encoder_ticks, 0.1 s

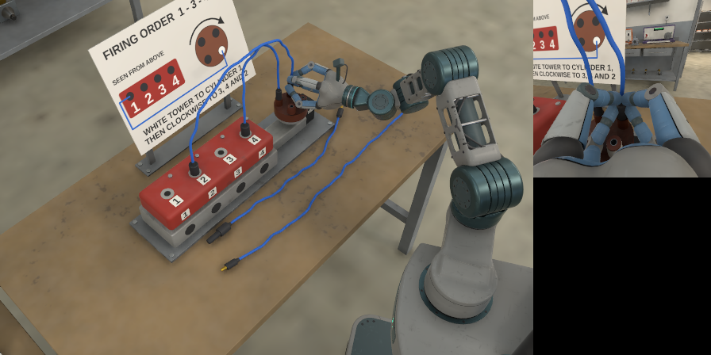R joints 93 -36 52 104 -63 -37 84, 556 -489 168, 98 -21 -8, -20 -63 -75, 12, tips 0 -13 152, 11 0 152, 0 19 156, -21 0 156. Torso joints 573. Base. Camera 274 655 1214, 19 -59 -78, -96 -28 -2
3110,1640,2637,3229,1331,1626,3009,12,0,-13,152,11,0,152,0,19,156,-21,0,156,573,0,0,2048

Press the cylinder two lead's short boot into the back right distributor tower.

3108,1642,2641,3227,1332,1627,3008,32,0,-35,156,34,0,156,0,33,156,-33,0,156,573,0,0,2048
